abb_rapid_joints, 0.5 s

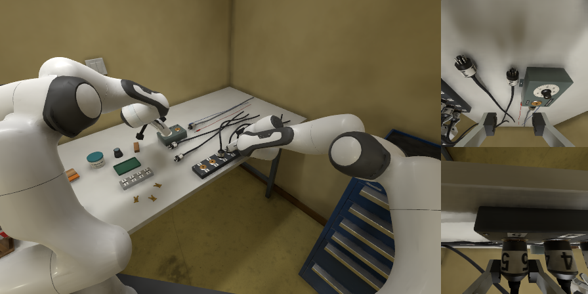R joints 5 55 32 85 -1 7 -38, 774 52 903, 42 56 -71, -81 59 0, 31. L joints -29 22 22 113 18 31 -61, 723 428 967, 32 -25 -91, 61 79 0, 45. Camera -79 13 1528, 78 12 -61, 15 -99 0
T_ROB_R: MoveAbsJ [4.6,55.1,31.9,85.0,-0.6,6.9,-37.7], vmax, fine, tool0;
T_ROB_R: g_MoveTo 31.4;
T_ROB_L: MoveAbsJ [-28.6,21.9,22.0,112.6,18.2,31.4,-60.9], vmax, fine, tool0;
T_ROB_L: g_MoveTo 45.0;

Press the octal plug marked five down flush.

T_ROB_R: MoveAbsJ [4.5,56.1,32.0,85.0,-0.9,6.1,-38.4], vmax, fine, tool0;
T_ROB_R: g_MoveTo 0.1;
T_ROB_L: MoveAbsJ [-28.6,22.0,22.0,112.5,18.1,31.5,-60.9], vmax, fine, tool0;
